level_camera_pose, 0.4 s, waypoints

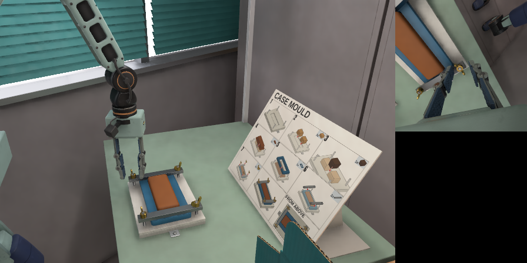R -196 500 803, 0 100 0, -100 0 -1, 42. Base. Camera 568, 0 42 91, 100 1 0
R451625451500600500400500499042 B500500500

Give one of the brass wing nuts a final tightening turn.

R452620449500600500400500499042
